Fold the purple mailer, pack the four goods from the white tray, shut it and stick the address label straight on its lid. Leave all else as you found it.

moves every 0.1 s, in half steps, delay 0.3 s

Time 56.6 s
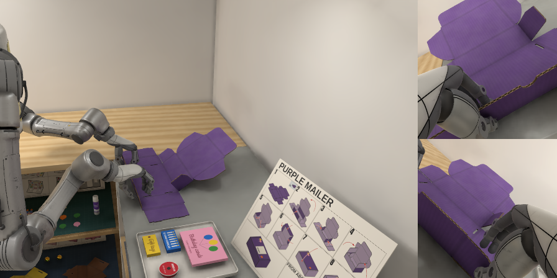C526 R448693545524595517578470555030t515527634i525573635m506574635r489574631e391664439 L428701598506598484405501468000t517459633i526446633m505445632r488445630e317660623

R533496562490500513500t500502500 Lt504465482
R512496568490500513500 Lt504465482
R494498568490500513500t501503499e535506581 Lt504465482
R475504559490500513500t501504499e520504571 Lt504465482
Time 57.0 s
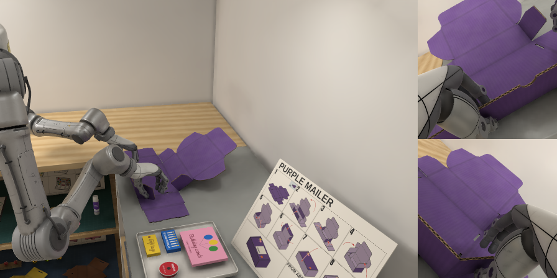C526 R458695552518598513580478556031t514526634i525573635m506574635r489574631e403665449 L428701599506598484405501468000t517459633i526446633m505445632r488445630e317660623

R466508548492500513500 Lt504465482
R486502514498500504500 Lt504465482
R519492474505500493500 Lt504465482
R529490439510500487500 Lt504465482
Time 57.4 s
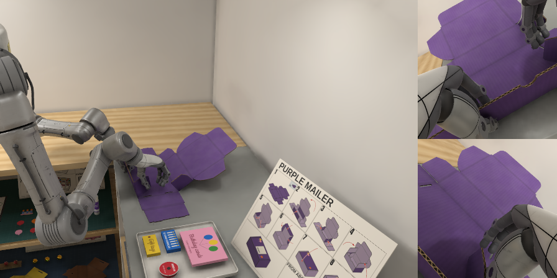C526 R456696567507600505581491558029t515528634i525573635m506574635r489574631e410667465 L428701599506598484405501468000t517459633i526446633m505445632r488445630e317660623

R524494420512498487500 Lt504465482
R515492429508488497500t500499500 Lt504465482
R512486449503478508500t500498500e544466423 Lt504465482
R514482467500472516500 Lt504465482
